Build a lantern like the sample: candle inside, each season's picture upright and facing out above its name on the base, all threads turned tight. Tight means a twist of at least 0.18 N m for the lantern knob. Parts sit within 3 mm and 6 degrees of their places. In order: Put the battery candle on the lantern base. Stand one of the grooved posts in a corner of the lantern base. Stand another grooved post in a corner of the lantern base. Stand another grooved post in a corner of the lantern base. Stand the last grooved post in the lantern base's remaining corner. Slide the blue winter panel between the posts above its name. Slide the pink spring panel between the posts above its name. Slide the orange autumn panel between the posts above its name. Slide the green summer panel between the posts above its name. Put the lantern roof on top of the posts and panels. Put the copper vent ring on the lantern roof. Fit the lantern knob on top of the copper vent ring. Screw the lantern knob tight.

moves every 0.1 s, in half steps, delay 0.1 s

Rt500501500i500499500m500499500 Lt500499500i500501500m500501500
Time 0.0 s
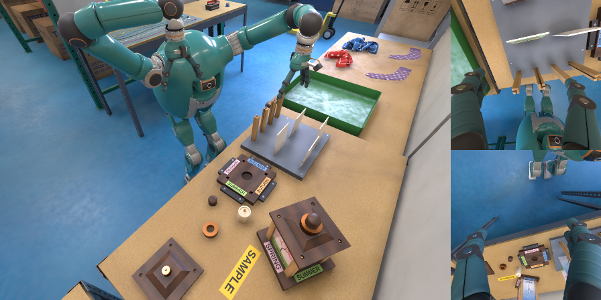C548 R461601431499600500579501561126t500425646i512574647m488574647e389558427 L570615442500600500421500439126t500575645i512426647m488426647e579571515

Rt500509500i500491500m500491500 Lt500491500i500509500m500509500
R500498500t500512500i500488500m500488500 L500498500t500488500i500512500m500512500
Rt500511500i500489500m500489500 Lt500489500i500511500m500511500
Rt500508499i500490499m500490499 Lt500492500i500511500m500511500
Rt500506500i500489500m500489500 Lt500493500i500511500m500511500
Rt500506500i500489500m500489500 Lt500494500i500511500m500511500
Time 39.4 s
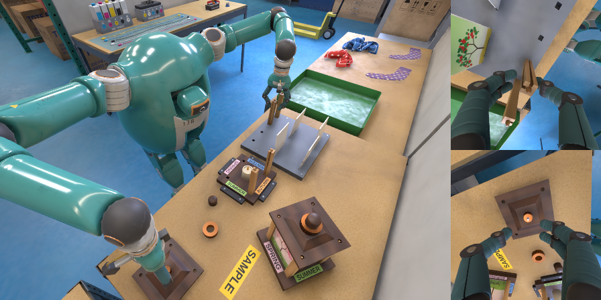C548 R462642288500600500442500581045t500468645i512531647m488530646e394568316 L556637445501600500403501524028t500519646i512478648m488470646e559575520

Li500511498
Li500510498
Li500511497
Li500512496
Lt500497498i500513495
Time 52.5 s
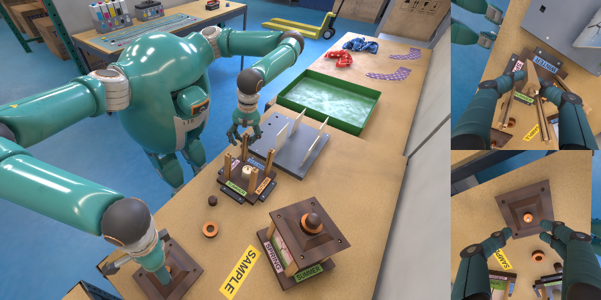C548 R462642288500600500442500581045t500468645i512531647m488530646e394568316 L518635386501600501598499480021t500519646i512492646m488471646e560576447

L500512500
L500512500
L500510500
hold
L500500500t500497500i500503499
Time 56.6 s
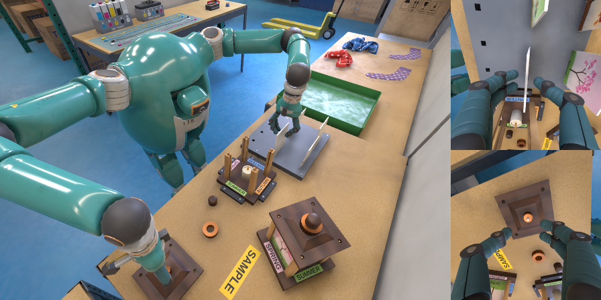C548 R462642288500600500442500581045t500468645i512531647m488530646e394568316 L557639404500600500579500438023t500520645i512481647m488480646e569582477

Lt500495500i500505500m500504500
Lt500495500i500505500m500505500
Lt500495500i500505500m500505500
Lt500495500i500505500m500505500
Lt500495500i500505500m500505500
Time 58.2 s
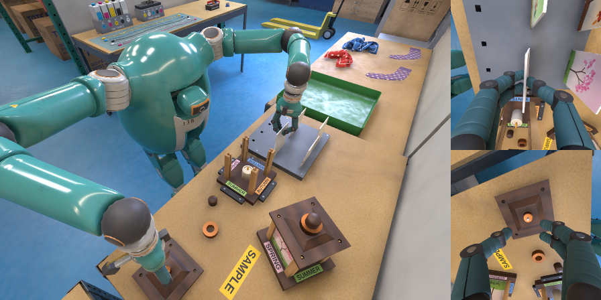C548 R462642288500600500442500581045t500468645i512531647m488530646e394568316 L557637404501600500578500438000t500508645i512493647m488492646e569582477

L470412471501548499500
L454408459501572499500
L445414451504588498500e478450433
L443416449506592500500e470432430
L443416449506592500500e460420435
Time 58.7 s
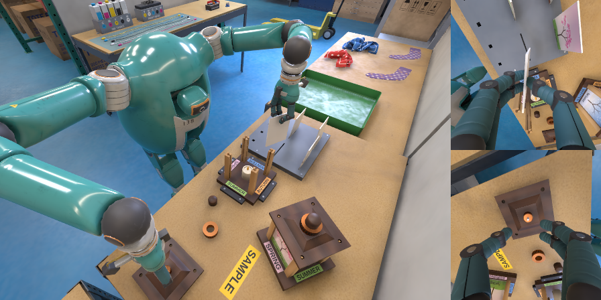C548 R462642288500600500442500581045t500468645i512531647m488530646e394568316 L548615396502600501539501408000t500508645i512493647m488492646e565571466

L443416449506594500500e452418440
L443420449503592500500e446422443
L448446453504586501500e450446448
L455478460504574501500e465480450
L474512475503546500500e485504469
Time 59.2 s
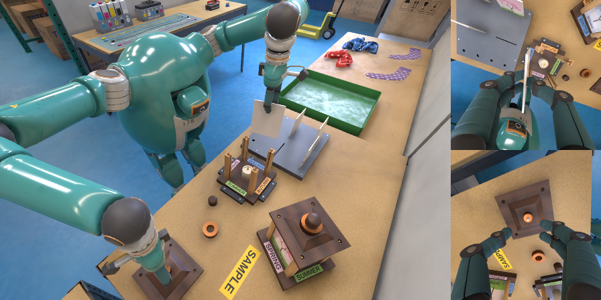C548 R462642288500600500442500581045t500468645i512531647m488530646e394568316 L533595383505600505457506410000t500508645i512493647m488492646e553552450

L491534492501518501500
L500526500500504500500
hold
hold
hold
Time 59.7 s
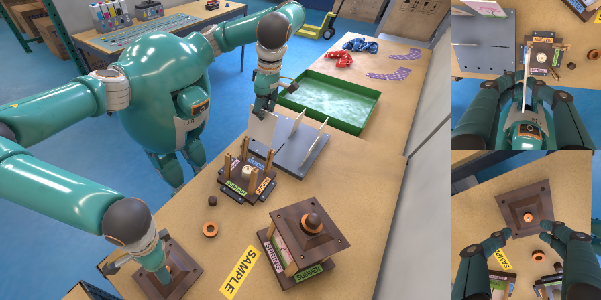C548 R462642288500600500442500581045t500468645i512531647m488530646e394568316 L529599379506600505439508421000t500508645i512493647m488492646e552554446

L500504500
L500508497500500497500
L500508497501500496500
hold
hold
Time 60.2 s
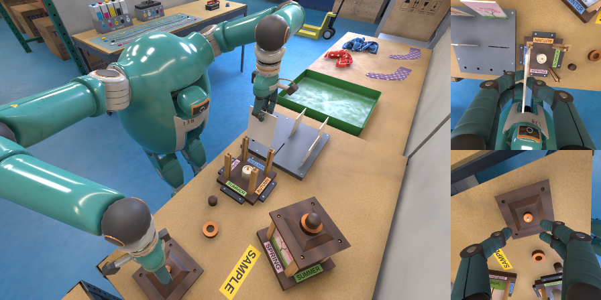C548 R462642288500600500442500581045t500468645i512531647m488530646e394568316 L529601379507600506439509421000t500508645i512493647m488492646e551554445

hold
L503502500
L503504500
L501504501
L501502501
hold
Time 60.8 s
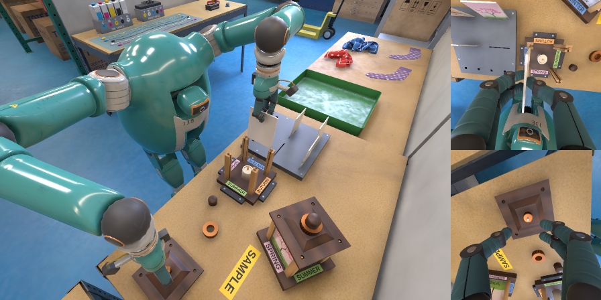C548 R462642288500600500442500581045t500468645i512531647m488530646e394568316 L530601379507600506439509421000t500508645i512493647m488492646e551554445

hold
hold
L500504500
L500510500
L500512500
L500512500
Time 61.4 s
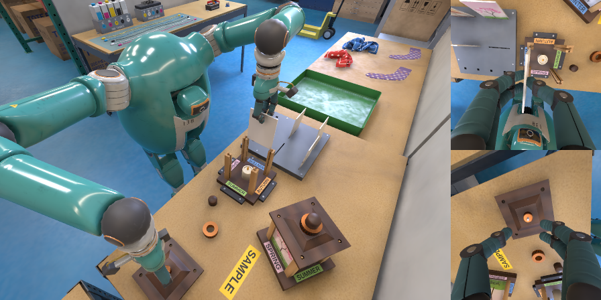C548 R462642288500600500442500581045t500468645i512531647m488530646e394568316 L530603379507600506439509421000t500508645i512493647m488492646e552555445

L499510501
L499508501
hold
hold
hold
L500516497
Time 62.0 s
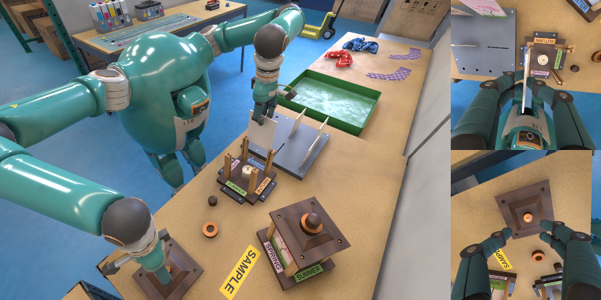C548 R462642288500600500442500581045t500468645i512531647m488530646e394568316 L530605379507600506439509421000t500508645i512493647m488492646e552556445

L500534497
L500552500
L500560500
L500568500
L500572500
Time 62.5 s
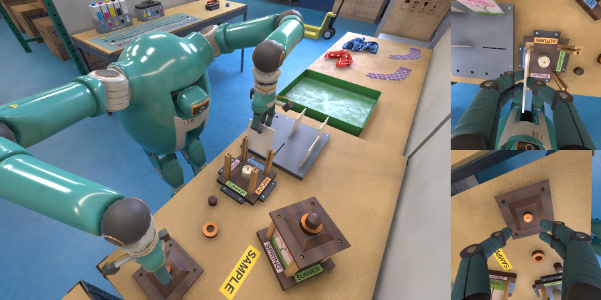C548 R462642288500600500442500581045t500468645i512531647m488530646e394568316 L530613379507600506439509421000t500508645i512493647m488492646e554561445

L499572501
L499566501
L500552500
L500538500
L500520500
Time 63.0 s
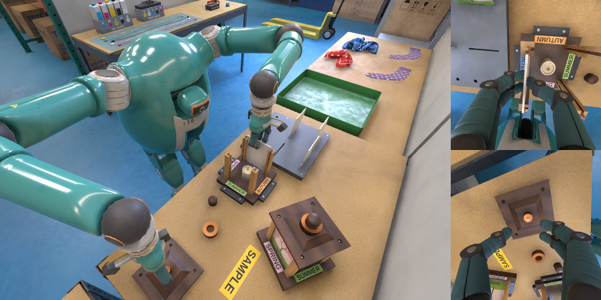C548 R462642288500600500442500581045t500468645i512531647m488530646e394568316 L530632379507600506439509421000t500508645i512493647m488492646e556570444

hold
hold
hold
L500500500500498500500t500494497i500505498m500505498
Lt500501500i500501500m500501500
Lt500502500i500498500m500498500
